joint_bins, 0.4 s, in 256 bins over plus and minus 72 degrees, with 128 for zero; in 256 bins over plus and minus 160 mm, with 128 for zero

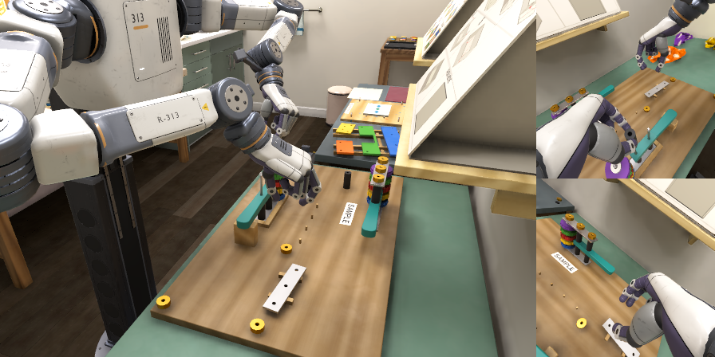R joints 64 56 -78 124 47 -61 62, 493 -137 195, -4 16 -99, 97 26 0, 35, tips 15 21 124, 23 72 125, 6 72 126, -10 40 66, -21 39 60. L joints 83 58 -106 140 39 -45 86, 374 65 211, -16 -39 -91, -92 39 0, 6, tips 16 -31 124, 16 -59 125, 7 -45 63, -10 -42 56, -22 -42 51. Torso joints 798. Base. Camera 687 -747 567, -32 83 -46, 93 36 -1

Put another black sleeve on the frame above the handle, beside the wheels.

128 128 128 128 128 128 128 93 128 128 128 128 128 128 128 128 128 128 128 128 128 128 128 127 128 127 127 128 130 127 0 128 128 128 128 128 128 128 128 128 128 128 128 128 128 128 128 128 128 128
